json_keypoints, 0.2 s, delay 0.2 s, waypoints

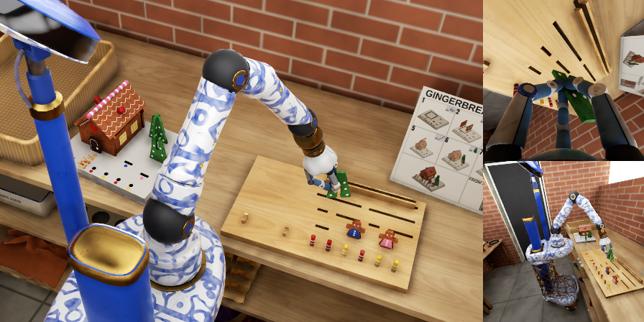R 475 -270 940, 15 -37 -91, 34 -85 40, 4, tips 0 -9 145, 9 4 146, -10 5 146. Base. Camera -697 -444 2216, 65 24 -72, 38 -92 3
{"arm": {"points": [457.3, -225.4, 1049.7, 471.3, -260.0, 935.0, 479.7, -280.6, 944.8], "thumb": [0.0, -9.1, 145.0], "index": [9.2, 4.4, 145.6], "middle": [-9.8, 5.1, 145.6]}, "base": [0.0, 0.0, 0.000]}

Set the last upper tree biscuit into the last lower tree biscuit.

{"arm": {"points": [442.3, -130.8, 1066.4, 463.4, -161.3, 951.9, 474.0, -176.4, 959.6], "thumb": [0.0, -2.8, 141.8], "index": [-2.1, -1.2, 139.1], "middle": [3.0, -0.2, 138.6]}, "base": [0.0, -0.5, 0.000]}
